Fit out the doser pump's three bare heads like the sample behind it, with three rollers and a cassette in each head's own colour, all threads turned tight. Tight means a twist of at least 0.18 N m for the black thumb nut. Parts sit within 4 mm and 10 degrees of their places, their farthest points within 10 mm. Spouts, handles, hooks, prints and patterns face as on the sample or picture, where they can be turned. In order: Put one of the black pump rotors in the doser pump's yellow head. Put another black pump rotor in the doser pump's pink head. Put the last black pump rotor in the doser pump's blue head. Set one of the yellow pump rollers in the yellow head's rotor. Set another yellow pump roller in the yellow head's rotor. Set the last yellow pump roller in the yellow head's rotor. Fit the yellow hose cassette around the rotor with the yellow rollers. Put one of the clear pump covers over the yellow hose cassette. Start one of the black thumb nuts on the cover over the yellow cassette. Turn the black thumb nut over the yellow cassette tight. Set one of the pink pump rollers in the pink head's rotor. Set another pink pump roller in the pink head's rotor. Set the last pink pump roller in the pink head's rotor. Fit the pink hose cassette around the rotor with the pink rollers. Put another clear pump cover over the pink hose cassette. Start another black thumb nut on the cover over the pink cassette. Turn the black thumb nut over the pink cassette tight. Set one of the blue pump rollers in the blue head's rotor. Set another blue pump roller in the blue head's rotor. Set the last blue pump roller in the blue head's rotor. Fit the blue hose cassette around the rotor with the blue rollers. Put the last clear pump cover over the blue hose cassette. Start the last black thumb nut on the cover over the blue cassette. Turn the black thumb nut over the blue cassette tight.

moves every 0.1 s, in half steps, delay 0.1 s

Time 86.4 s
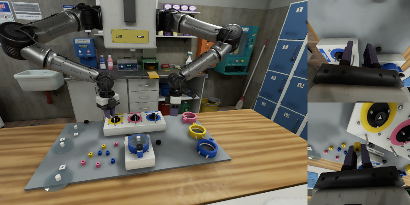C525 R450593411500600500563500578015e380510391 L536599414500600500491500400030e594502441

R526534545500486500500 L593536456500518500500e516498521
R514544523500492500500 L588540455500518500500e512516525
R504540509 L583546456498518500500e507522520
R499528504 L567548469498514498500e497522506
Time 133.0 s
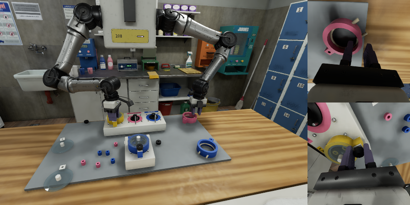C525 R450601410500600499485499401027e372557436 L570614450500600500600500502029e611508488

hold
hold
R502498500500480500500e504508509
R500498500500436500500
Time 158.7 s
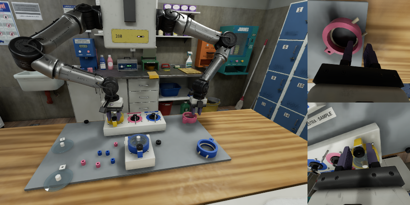C525 R450601410500600500400500496032e377520397 L570614450500600500600500502029e611508488

hold
hold
hold
R500500500500520500500
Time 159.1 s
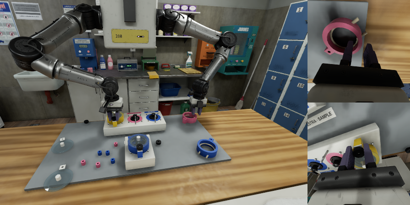C525 R450601410500600500400500497026e377520397 L570614450500600500600500502029e611508488

R500500500500562500500
R500500500500596500500e484530523
R500500500500610500500
R500500500500610500500
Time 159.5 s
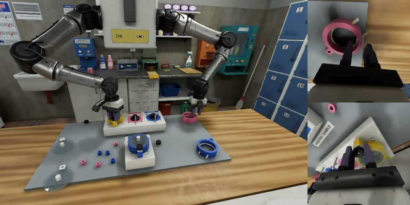C525 R450601410500600500415500552026e374526401 L570614450500600500600500502029e611508488

R500500500500610500500
R500500500500612500500
R500500500500612500500
R500500500500610500500e490532531
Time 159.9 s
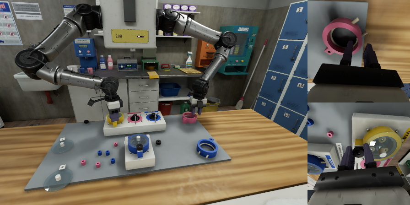C525 R450601410500600500477500597026e371534408 L570614450500600500600500502029e611508488

R500500500500610500500
R500500500500610500500
R500500500500610498500
R500500500500610498500
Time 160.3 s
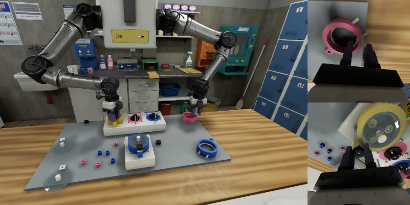C525 R450601410500600500553501585026e370541416 L570614450500600500600500502029e611508488

R500500500500612498500e497532538
R500500500500612498500
R500500500500610498500
R500500500500610498500
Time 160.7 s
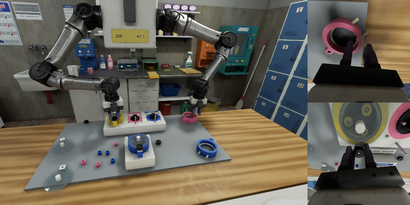C525 R450601410499600500598501521026e370548424 L570614450500600500600500502029e611508488

R500500500500610498500e504534545
R500500500500612498500
R500500500500612498500
R500500500498612498500
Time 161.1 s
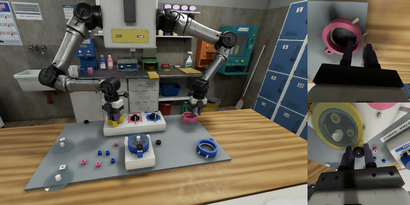C525 R450601410499600500584501446026e372556434 L570614450500600500600500502029e611508488

R500500500498612498500e517534554
R500500500498594498500
R500500500498554498500
hold
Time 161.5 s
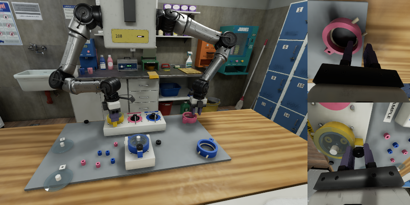C525 R450601410499600501540501408026e375561442 L570614450500600500600500502029e611508488

hold
R500500500498506500510
R500500500498504500508
hold
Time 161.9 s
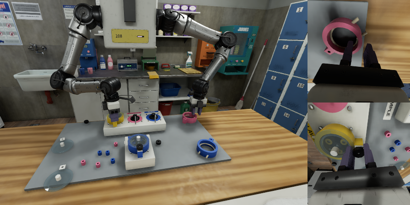C525 R450601410499600501538501408026e375561442 L570614450500600500600500502029e611508488

hold
hold
hold
R500498500
R500484500
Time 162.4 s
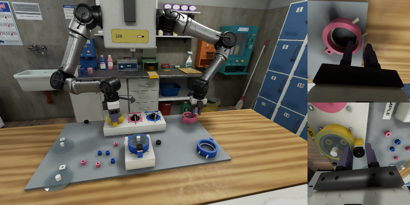C525 R450601410500600500537500407034e375562443 L570614450500600500600500502029e611508488

R501470496
R502466476500496500497
R505474452500492500500
R507490426500488500500e515482450
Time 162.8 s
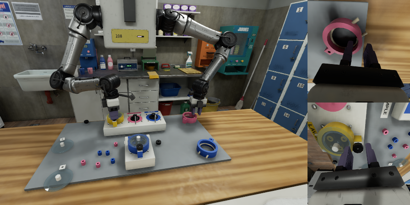C525 R450595405500600500540500408034e377560438 L570614450500600500600500502029e611508488

R510510410500484500500e520480445
R508534410500484500500e525484454
R508556424498488500500e526490468
R505576452498492500500
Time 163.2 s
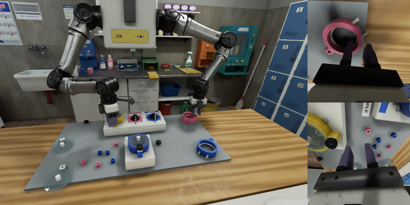C525 R452600389500600500548501412031e382557429 L570614450500600500600500502029e611508488

R503584474
R501576492500498500500
R500556500
R500530502
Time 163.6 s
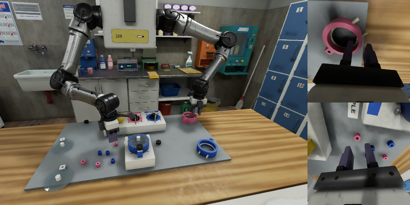C525 R453615384500600500551500414031e386559430 L570614450500600500600500502029e611508488

R500512502
hold
R500500500
hold
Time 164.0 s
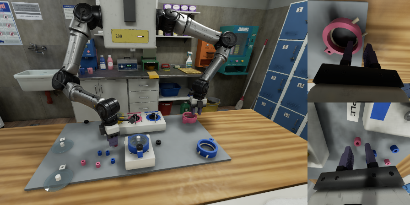C525 R453618384500600500551500414031e386559430 L570614450500600500600500502029e611508488

R500506500
R500516502
R500526502
R500528500
R500520500
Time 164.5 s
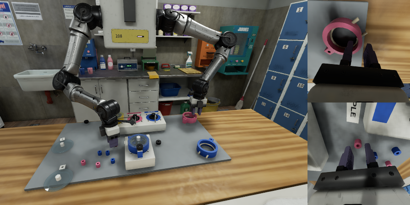C525 R452622384500600500550500414031e387560431 L570614450500600500600500502029e611508488

hold
hold
R500500500500500498469
hold
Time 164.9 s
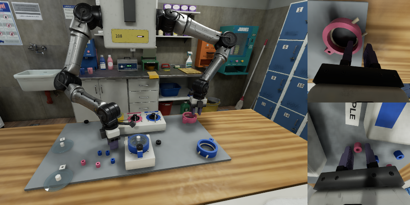C525 R453623385500600500551500414031e388560431 L570614450500600500600500502029e611508488

R498500500500500500500
hold
hold
hold
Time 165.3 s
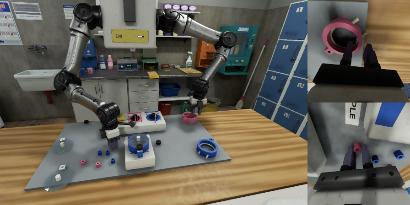C525 R452623384500600500551500414016e387560431 L570614450500600500600500502029e611508488

hold
hold
R500476500
R502450502
R504420509e478488488
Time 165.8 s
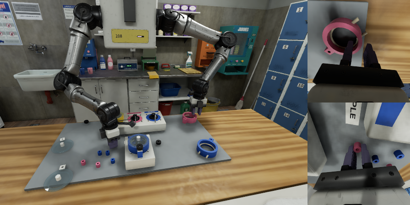C525 R452620385500600500550500414016e386559431 L570614450500600500600500502029e611508488

R508404522e478488488
R516406548500502500500e484494499
R524420571500504500500
R532440593502506500500
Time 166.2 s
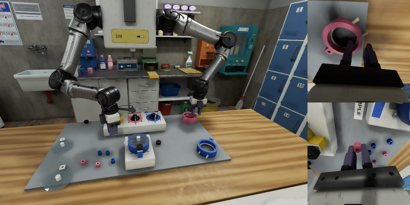C525 R455602391500600499550499413016e382558431 L570614449500600500600500502029e611508488

R534460602502506500500
R537480608502508500500
R537496610e522528547
R533516598500506500500e518524544
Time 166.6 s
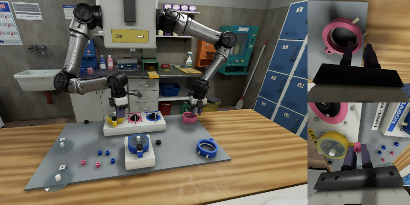C525 R461594412500600500545500411016e386564440 L570614450500600500600500502029e611508488

R525530576500506500500
R514538543
R507536520
R502522502
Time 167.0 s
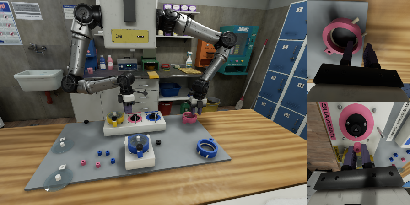C525 R466600426500600500543500410016e388567447 L570614450500600500600500502029e611508488

hold
hold
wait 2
R498504502
R500508502
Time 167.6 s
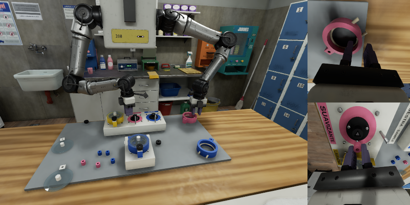C525 R466602426500600500543500410016e388567447 L570614450500600500600500502029e611508488

R500514502
R500514502
R500516502
R500518500
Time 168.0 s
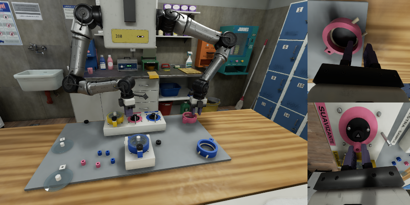C525 R466605426500600500543500410016e387567448 L570614450500600500600500502029e611508488

R500520500
R500520500
R500514500
R500506500
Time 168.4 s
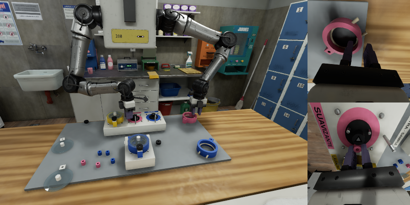C525 R466609426500600500543500410016e387567449 L570614450500600500600500502029e611508488

hold
hold
R500502500500500500510
R500502500500500500508
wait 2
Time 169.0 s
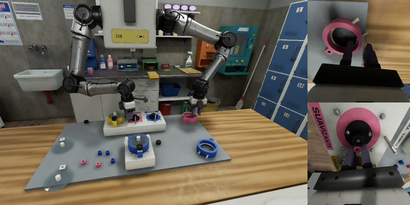C525 R466609426500600500543500410020e387567449 L570614450500600500600500502029e611508488

hold
hold
R500488500
R500468500e500496488
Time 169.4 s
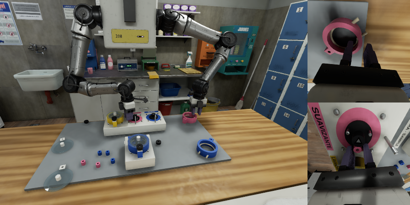C525 R466609426500600500543500410024e387567449 L570614450500600500600500502029e611508488

R498450491500496500500
R494440479500492500500
R489444459500484500507
R483458438500472500500
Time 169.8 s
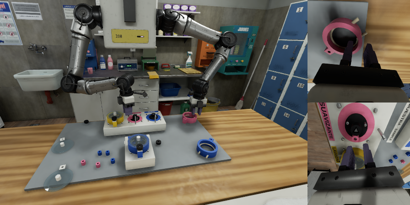C525 R465598422501600500548500412024e387565443 L570614450500600500600500502029e611508488

R478476421500466500500
R475490414500464502500e477462435
R475500416500462500500
R475506414500462500500
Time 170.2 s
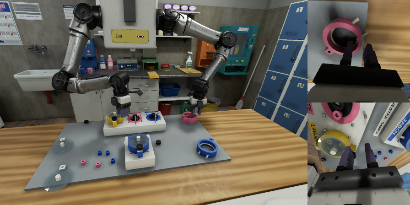C525 R460595405500600500569500428031e383558430 L570614450500600500600500502029e611508488

R475510414500462500500
R475514416500464500500
R475518416500464500500
R475522414498462500500
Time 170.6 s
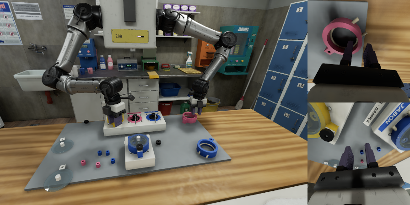C525 R454598386500600501587500451031e380552422 L570614450500600500600500502029e611508488

R475526414498462500500
R475528416500462500500
R475532414500462500500
R477536414498462500500e519474465
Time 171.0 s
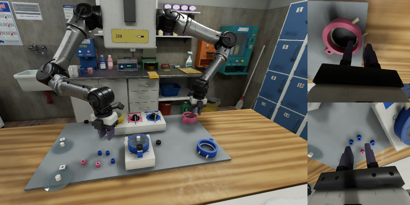C525 R450603370500600501596500474031e382546415 L570614450500600500600500502029e611508488

R477542416498464500500
R476550420500466500500
R483552438500472500500
R490548464498482500500
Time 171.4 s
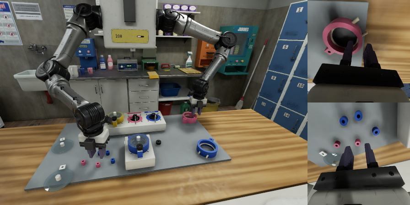C525 R445613354500600501600500497031e389543409 L570614450500600500600500502029e611508488

R497534485
R498518498
hold
hold
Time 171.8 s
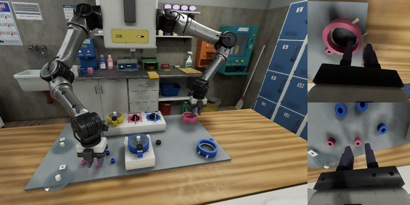C525 R445618352500600500600500500031e392543408 L570614450500600500600500502029e611508488

hold
R500510500
R500518498
R500526500
R502526500
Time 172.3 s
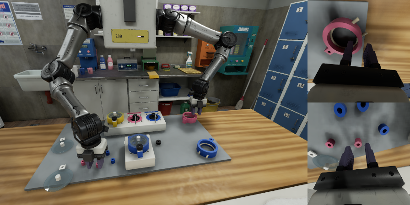C525 R444620352500600500600500500031e394544409 L570614450500600500600500502029e611508488

R500518500
hold
hold
R500500500500500500469
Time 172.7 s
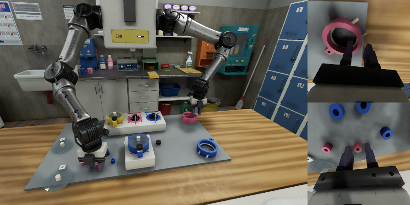C525 R444623352500600500600500500031e396545409 L570614450500600500600500502029e611508488

hold
hold
hold
hold
hold
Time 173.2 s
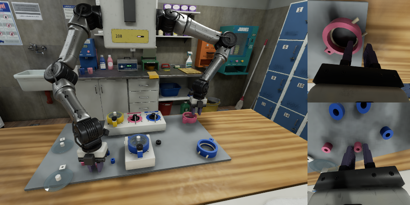C525 R444623352500600500600500500016e396545409 L570614450500600500600500502029e611508488

hold
hold
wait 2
R501482504500498500500
R506464511500496500500
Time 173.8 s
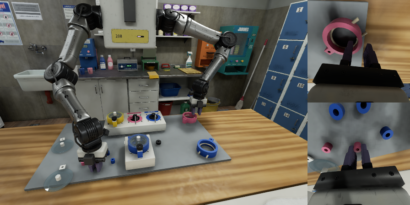C525 R445622352500600500600500501015e395545409 L570614450500600500600500502029e611508488

R515450531500488500500
R529446554502478500500
R539446576502470500500e462494505
R543448585502466500500
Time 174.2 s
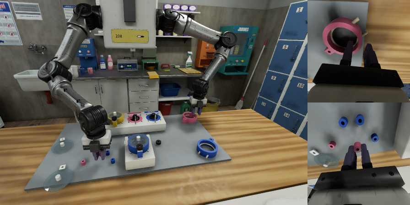C525 R450611362500600500599500515015e387544410 L570614450500600500600500502029e611508488

R545450589500466500500
R546454594500464500500
R548460594502464500500
R548462594502464500500
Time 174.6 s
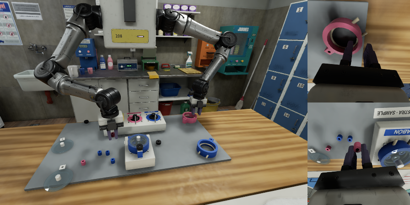C525 R460600383500600500591500542015e384544412 L570614450500600500600500502029e611508488

R548464594502462500500
R547468596500462500500e521504498
R549472596500462500500
R551478597500464500500
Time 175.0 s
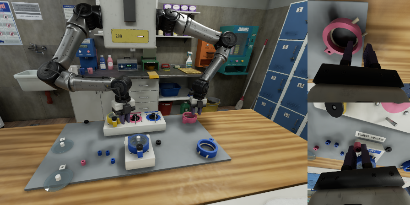C525 R469594401500600499578500562015e388545412 L570614450500600500600500502029e611508488

R551490597502464500500
R548502592502464500500
R537522574500470500500
R525540551500480500500
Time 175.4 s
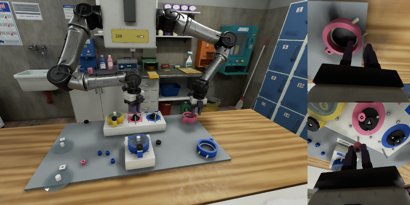C525 R479595419500600500561500579015e397549414 L570614450500600500600500502029e611508488

R513544529500490500500
R504536511
R500520502500498500500
R500508500
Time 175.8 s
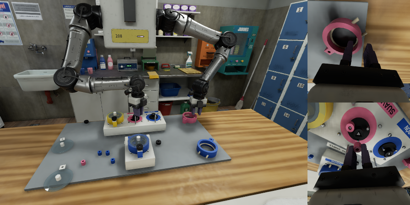C525 R480602423500600500557500582015e399552417 L570614450500600500600500502029e611508488

hold
hold
R502502498
R502508498
R502512498
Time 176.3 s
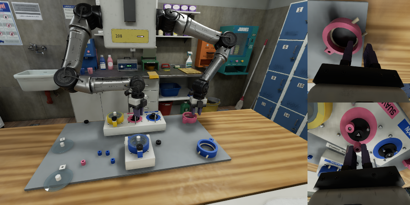C525 R481603423500600500557500582015e399552417 L570614450500600500600500502029e611508488

R502514500
R500516500
R500518500
R500520500
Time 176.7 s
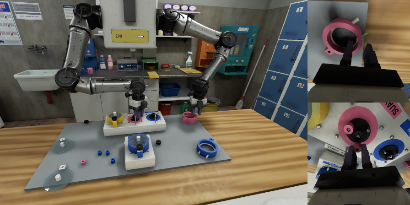C525 R481606423500600500557500582015e400553418 L570614450500600500600500502029e611508488

R500520500
R500514500
hold
hold
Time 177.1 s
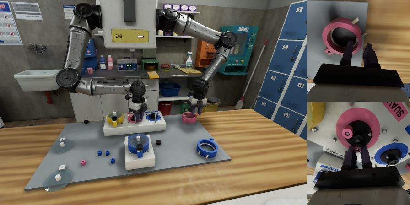C525 R481609423500600500556500583015e400554418 L570614450500600500600500502029e611508488

R500500500500500500510
R500500500500500500509
hold
hold
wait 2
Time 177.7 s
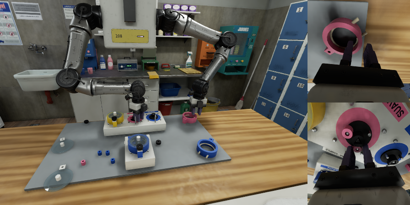C525 R481609423500600500556500583024e400554418 L570614450500600500600500502029e611508488

R500498500
R500478500e498490487
R498454498
R497438493
R492438488500500500507
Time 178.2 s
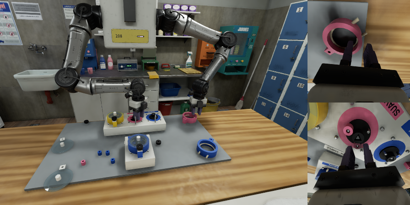C525 R480601422500600500556500583024e399551416 L570614450500600500600500502029e611508488

R474456465500496500500
R454476439500492500500
R438496417502492500500
R433508410500490500500
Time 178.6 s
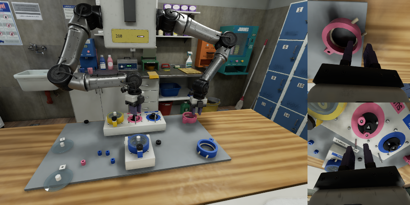C525 R474595413500600500554500584029e391545411 L570614450500600500600500502029e611508488

R431516408500490500500
R431518408500490500500
R429524408500490500500
R431526408500490500500
